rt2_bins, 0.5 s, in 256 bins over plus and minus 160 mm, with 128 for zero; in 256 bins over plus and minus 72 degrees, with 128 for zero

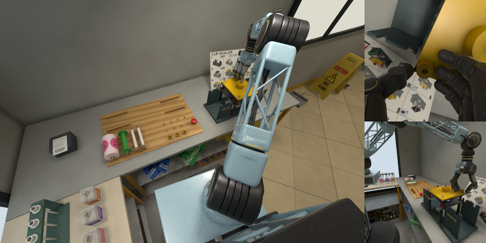R 736 -515 224, -1 0 -100, -44 90 1, 38, tips 0 -32 176, 30 29 178, 0 29 178, -30 29 178. Base. Head -19 53. Camera 10 179 888, 57 -20 -80, -33 -94 0

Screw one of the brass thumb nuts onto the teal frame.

0 128 128 127 128 128 165 236 128 134 128 128 122 128 128 123 128 128 122 128 128 128 128 128 128
